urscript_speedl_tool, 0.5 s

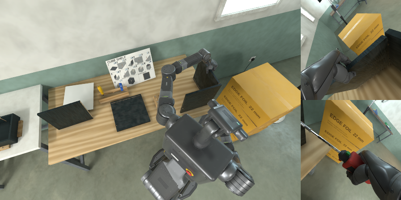R 576 1232 541, 0 100 -1, 94 0 35, 0, tips 17 36 120, 21 49 120, 5 43 119, -12 47 119, -29 81 109. L 469 1007 866, -3 100 2, -98 -3 -20, 8, tips 15 -32 124, 20 -56 125, 6 -54 126, -12 -53 121, -27 -52 108. Base. Camera 2033, -1 86 51, 100 2 0

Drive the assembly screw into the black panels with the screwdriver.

speedl(in_tool([0.007, 0.001, 0.000, 0.00, 0.00, 0.00]), a=5) # right
rq_move(255) # right
set_thumb([0.000, 0.000, 0.000]) # right
set_index([0.000, 0.000, 0.000]) # right
set_middle([0.000, 0.000, 0.000]) # right
set_ring([0.001, -0.002, -0.002]) # right
set_little([0.002, -0.002, 0.000]) # right
speedl(in_tool([0.000, 0.000, 0.001, 0.00, 0.00, 0.00]), a=5) # left
rq_move(255) # left
set_thumb([0.000, 0.000, 0.000]) # left
set_index([0.000, 0.000, 0.000]) # left
set_middle([0.000, 0.000, 0.000]) # left
set_ring([0.000, 0.000, 0.000]) # left
set_little([0.000, 0.000, 0.000]) # left
set_base([0.000, 0.000, 0.000])
